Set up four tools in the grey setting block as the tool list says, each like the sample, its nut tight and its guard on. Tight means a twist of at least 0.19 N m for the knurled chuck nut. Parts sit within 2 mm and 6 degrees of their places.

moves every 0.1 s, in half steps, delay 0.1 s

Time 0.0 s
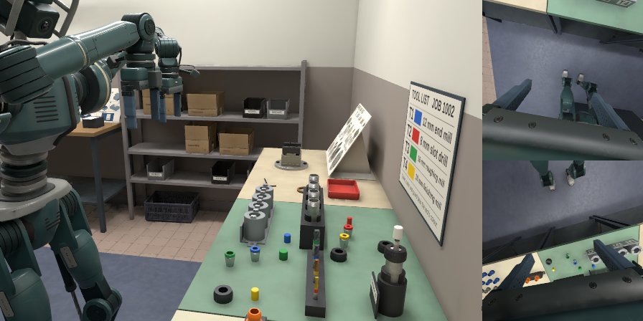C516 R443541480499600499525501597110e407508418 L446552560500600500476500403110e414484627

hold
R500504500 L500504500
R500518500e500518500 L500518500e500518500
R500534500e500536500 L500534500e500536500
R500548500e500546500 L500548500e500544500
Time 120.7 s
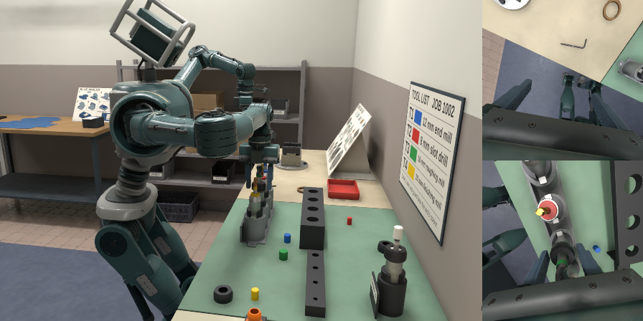C516 R515596517500600499599500485051e488541447 L508572623500600500502500400110e460504680

R500500500500394500500
R500500500500394500500
R500500500500396500500
R500500500500396500500e500500500
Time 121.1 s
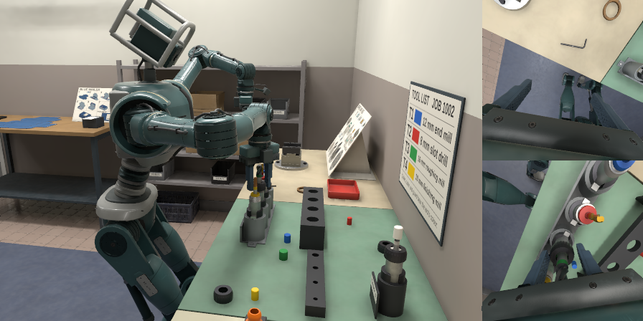C516 R515596517500600499580501560051e488541447 L508572623500600500502500400110e460504680

R500500500500394500500
R500500500500394500500
R500500500500394500500
R500500500500396500500e500500500
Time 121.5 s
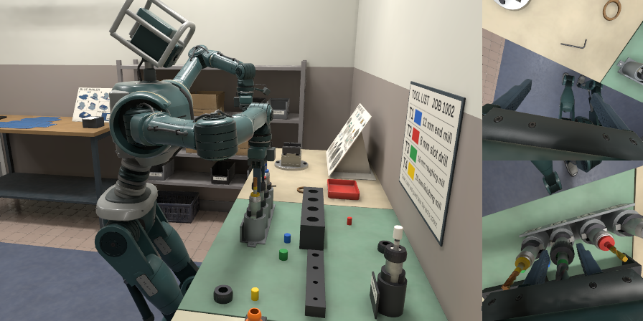C516 R515596517500600499514501599051e488542447 L508572623500600500502500400110e460504680

R500500500500396500500
R500500500500394500500
R502500499500398500500
R500500500500430500500e499496498
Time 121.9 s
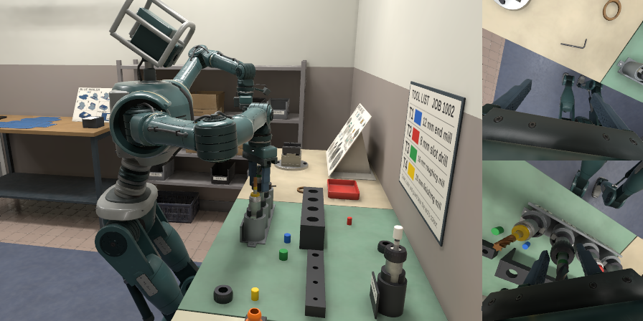C516 R515596517500600500440500580051e488543447 L508572623500600500502500400110e460504680

R500500500500472500500
hold
R500500500500500500460
R500500500500500500460
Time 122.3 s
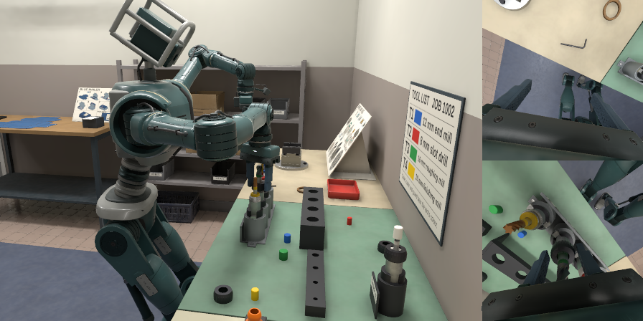C516 R515596517499600500424500565051e488542447 L508572623500600500502500400110e460504680

R500500500500500500460
R500500500500502500460
R500500500500504500490
R500500500500538500490
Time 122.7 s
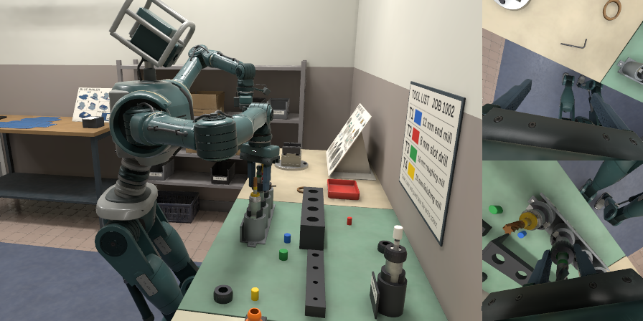C516 R515596517500600500424500565041e488542447 L508572623500600500502500400110e460504680

R500500500500580500490
R500500500500604500500
R500500500500610500500
R500500500500610500500e499496498
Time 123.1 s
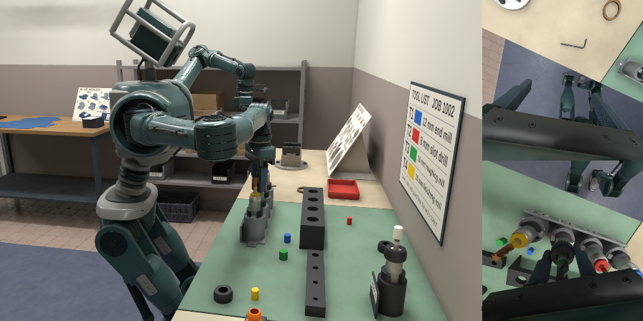C516 R515596517500600499474500597040e488542447 L508572623500600500502500400110e460504680

R500500500500610500500
R500500500500610500500
R500500500500610500500e499494498
R501500502500610500500
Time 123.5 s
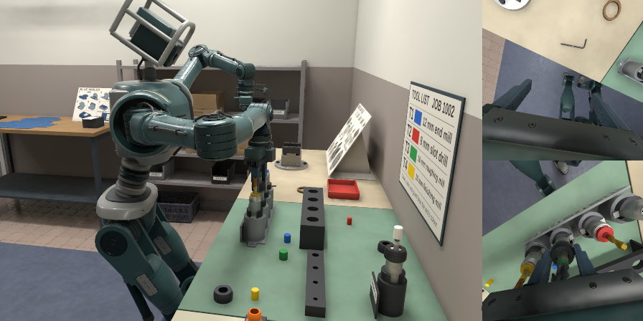C516 R515596517500600499553501585040e488542447 L508572623500600500502500400110e460504680

R501500502500612500500
R501502502501612502500e499498498
R501502502500610500500
R501502502500610500500
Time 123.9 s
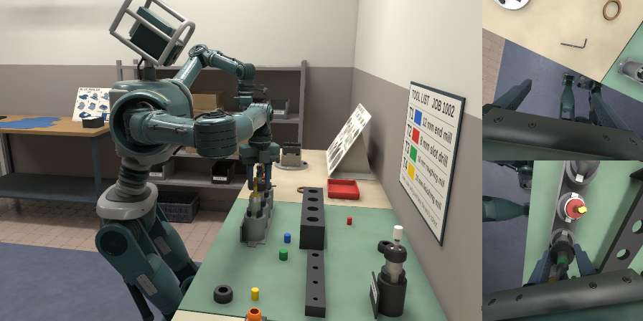C516 R515596517499600499599501517040e488541447 L508572623500600500502500400110e460504680

R501502502500610500500e500496500
R501502502500610500500
R503502501500610500500
R503502501500610500500e500496500
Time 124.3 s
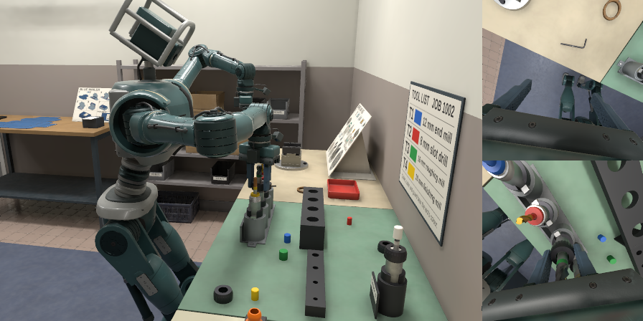C516 R515596517499600499580500439040e488540447 L508572623500600500502500400110e460504680

R503502501500610500500
R503502501500610500500
R503502501500612500500e498492501
R503502501500612500500
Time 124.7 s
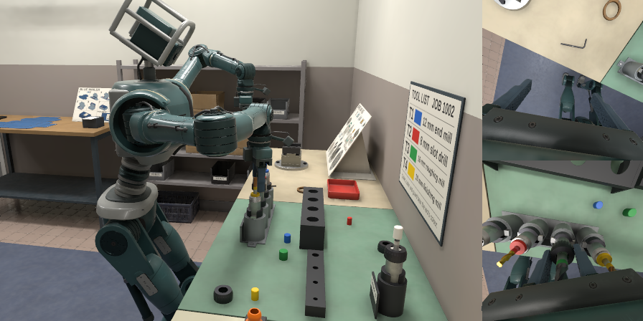C516 R515596517499600499509499400040e488540447 L508572623500600500502500400110e460504680

R503502501500610500500
R504502500500610500500
R503502501499610498500
R503502501499610498500
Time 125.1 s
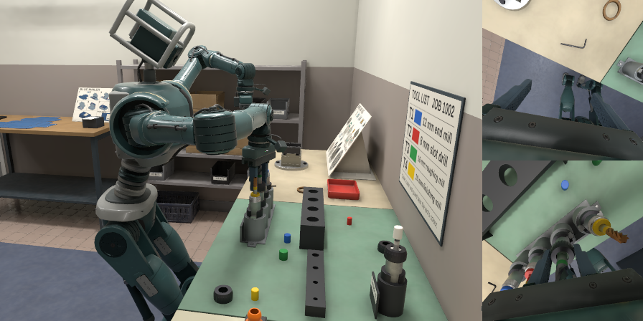C516 R515596517499600500433499426040e488539447 L508572623500600500502500400110e459505679

R503500498500608500500e499494498
R502500499500574500500
R502500499500530500500
hold
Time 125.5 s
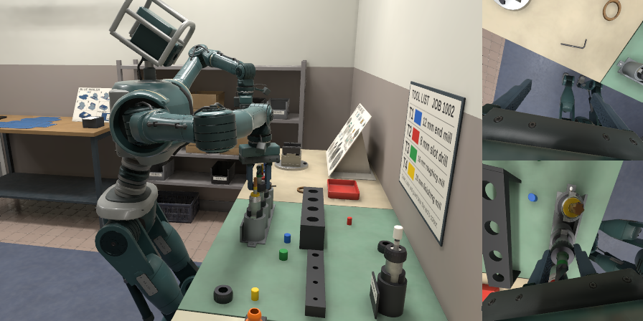C516 R515596517499600500402499480040e488538447 L508572623500600500502500400110e460504680

hold
R502500499500500500514
R502500499500500500510
hold
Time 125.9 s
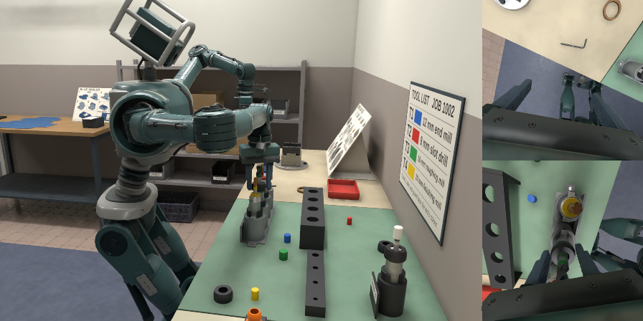C516 R515596517499600499402499481050e488538447 L508572623500600500502500400110e460504680

hold
R500500500500496500500
R500502500500462500500
R500502500500420500500
R500500500500396500500
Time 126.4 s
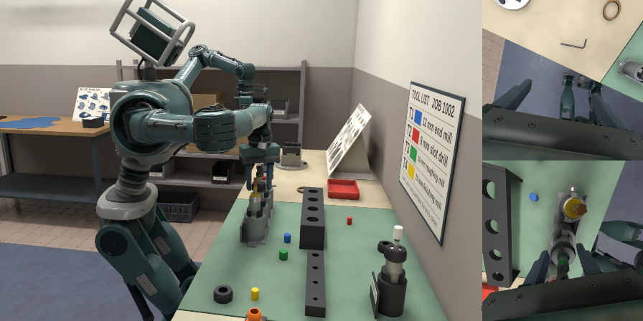C516 R515597517499600500405499470050e488538447 L508572623500600500502500400110e460504680

R500500500500390500500e500500500
R500500500500390500500
R500498500500390500500
R500500500500390500500
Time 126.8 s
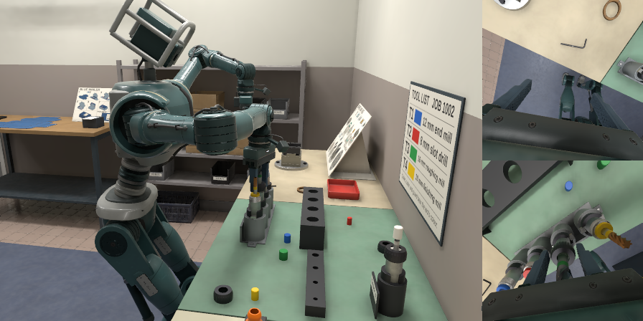C516 R515597517499600499455499411050e488539447 L508572623500600500502499400110e460504680

R500500500502390499500e497496499
R500500500502390499500
R500500500500390500500
R500500500500390500500
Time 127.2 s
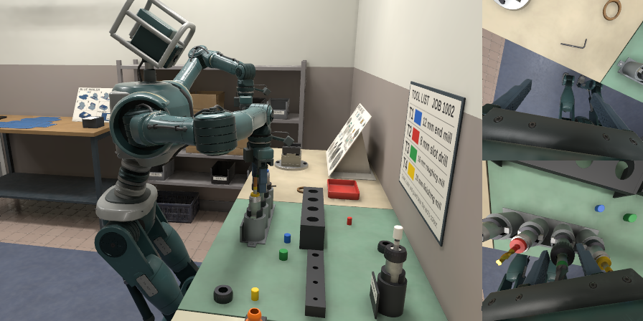C516 R515597517499600500526500403050e488539447 L508572623500600500502500400110e459505679

R500500500500390500500
R500500500500390500500e501498502
R500500500500390500500
R500500500502390499500
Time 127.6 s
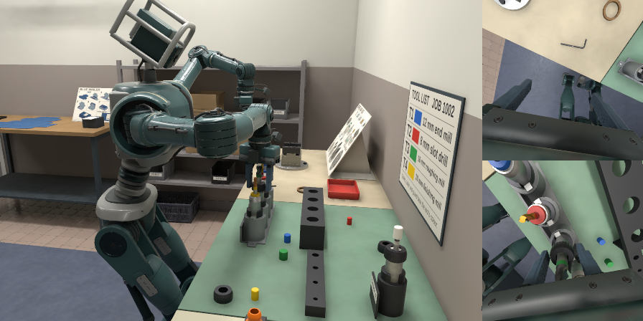C516 R515597517499600499593500463050e488540447 L508572623500600500502500400110e459505679

R500502500500390500500
R500500500500390500500e501498502
R500500500500390500500
R500500500500390500500
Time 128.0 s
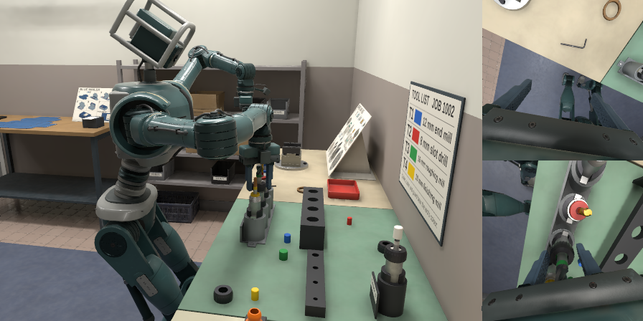C516 R515597517499600499590501544050e488541447 L508572623500600500502500400110e459505679

R500500500500390500500
R500500500500390500500
R500500500500390500500e500498500
R500500500500390500500
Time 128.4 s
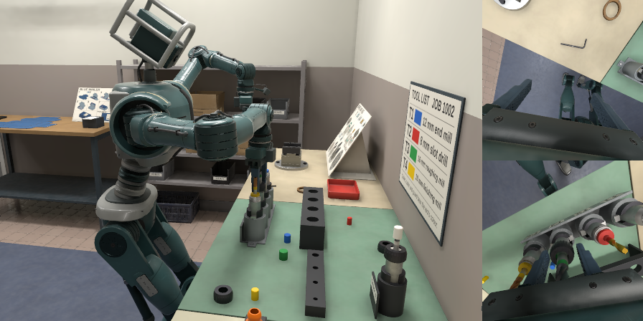C516 R515597517499600499529501596050e488542447 L508572623500600500502500400110e459505679

R500500500500390500500
R500500500500390500500
R502500499500392500500e500500500
R500500500500426500500
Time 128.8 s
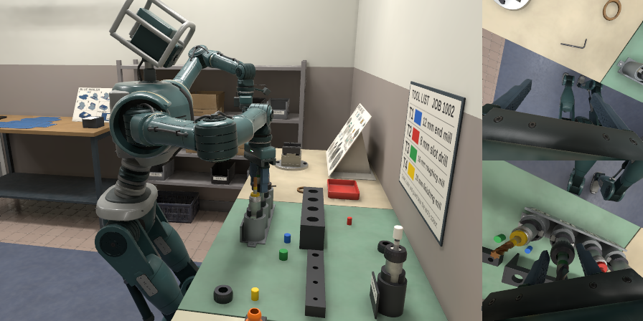C516 R515596517500600499449500586050e488543447 L508572623500600500502500400110e460504680

R500500500500470500500
hold
R500500500500500500460
R500500500500502500460
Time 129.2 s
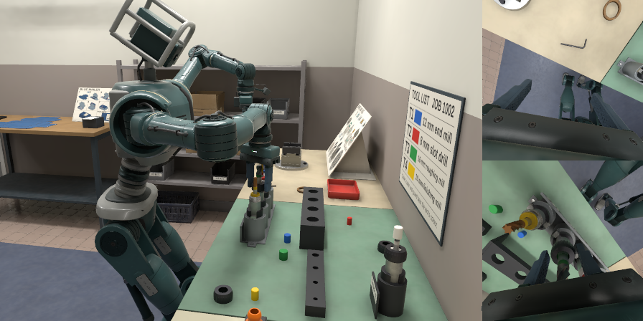C516 R515597517499600499423500564050e488542447 L508572623500600500502500400110e460504680

R500500500500502500460
R500500500500500500490
R500500500500502500490
R500500500500538500490
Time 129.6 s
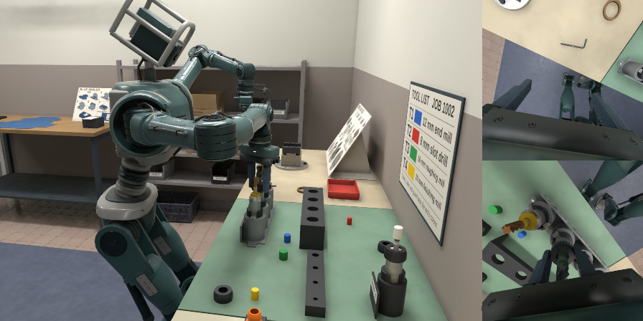C516 R515597517499600499424500565040e488542447 L508572623500600500502500400110e460504680

R502500499500582500500
R500500500500604500500
R500500500500610500500e499494498
R500500500500610500500
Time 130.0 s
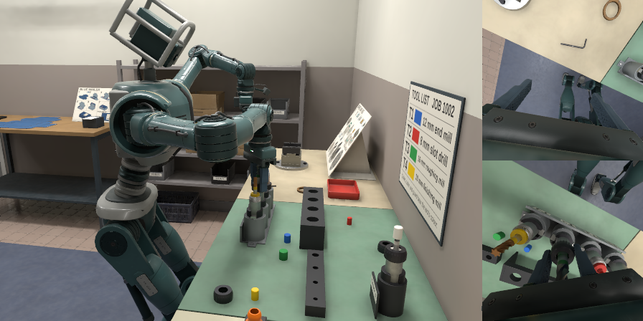C516 R515597517500600499464501593040e488543447 L508572623500600500502500400110e460504680

R500500500500610500500
R500500500500610500500e499498498
R501500502500610500500 Le497506499
R501500502500610500500e499496498
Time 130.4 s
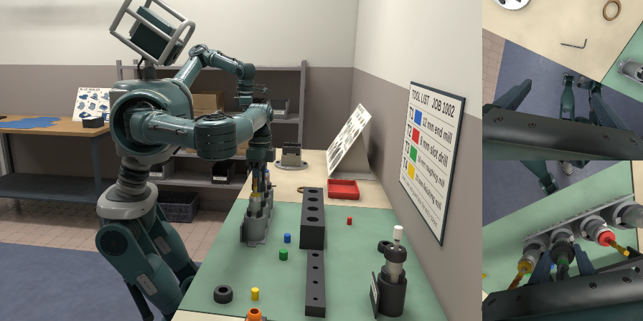C516 R515597517500600499544501590040e488542447 L508572623500600500502500400110e460503680

R501500502500610500500
R501500502500610500500
R501500502500610500500e500494500
R501500502500612500500
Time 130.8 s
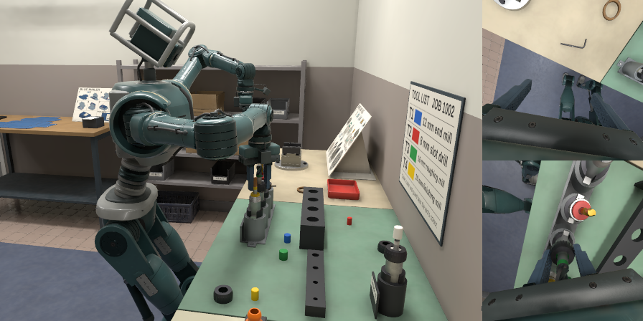C516 R515597517499600499596501528040e488542447 L508572623500600500502500400110e460504679

R501500502500612500500
R501500502500610500500
R503500501500610500500e499494498
R503500501500610500500
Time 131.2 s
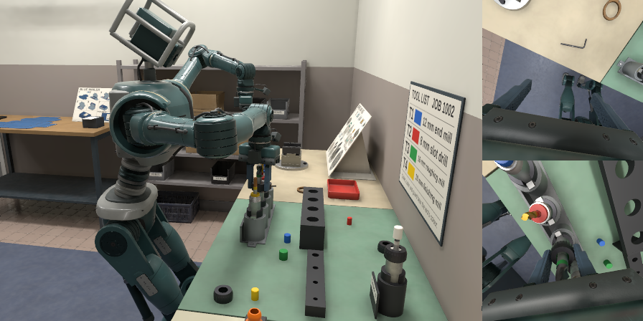C516 R515597517499600499585500448040e488541447 L508572623500600500502500400110e460504679

R503500501500610500500
R503500501500610500500
R503500501500610500500e498490501
R503500501499610498500
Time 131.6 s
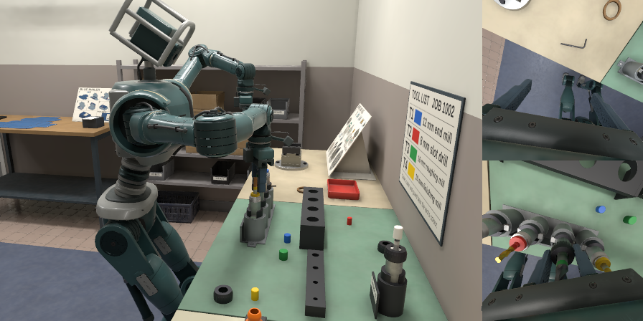C516 R515597517499600499520500402040e488540447 L508572623500600500502500400110e460504680

R503500501500612500500
R503500501500612500500
R503500501500610500500
R503500501500610500500
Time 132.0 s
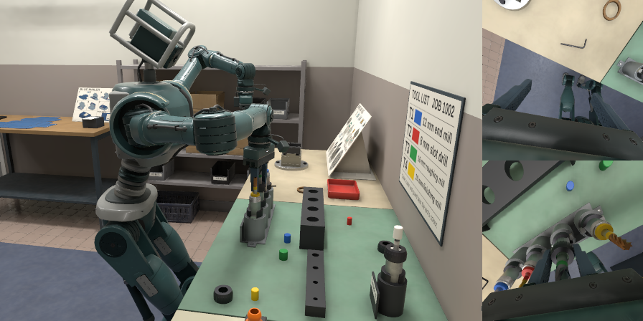C516 R515597517499600499441499419040e488539447 L508572623500600500502500400110e459505679

R503500501500608500500e500492500
R503500501500574500500
hold
R503500501500506500500
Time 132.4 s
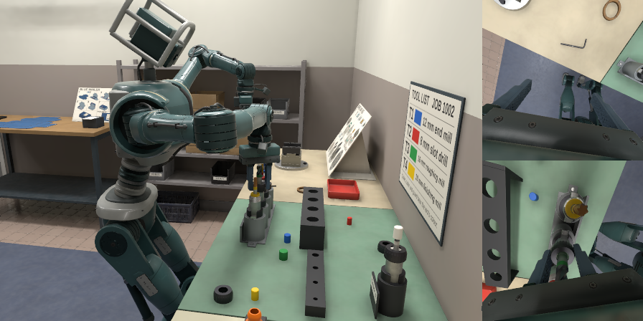C516 R515597517499600499402499478040e488538447 L508572623500600500502500400110e460504679

hold
hold
R502500499502498499514
R502500499502498499510
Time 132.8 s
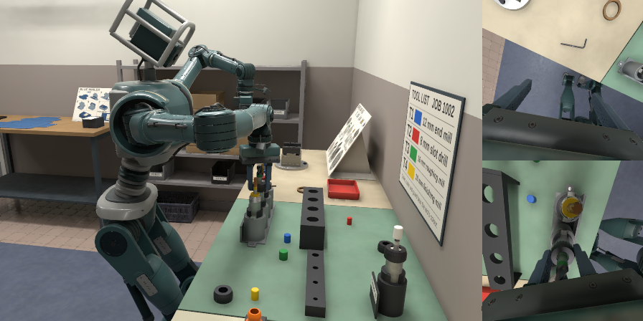C516 R515597517499600499402499481040e488538447 L508572623500600500502500400110e460504679

hold
hold
R498500501500498500500
R498500501500464500500
